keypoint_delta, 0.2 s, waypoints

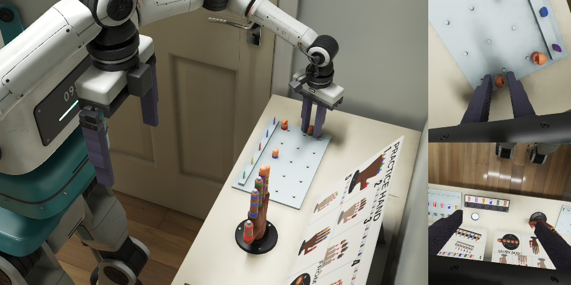R -134 617 617, 0 100 0, 40 0 92, 128. L 257 1067 1128, 0 100 0, -73 0 68, 27. Base. Camera 1094, 0 70 71, 100 1 0

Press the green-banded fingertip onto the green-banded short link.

L500500500520500482480500519
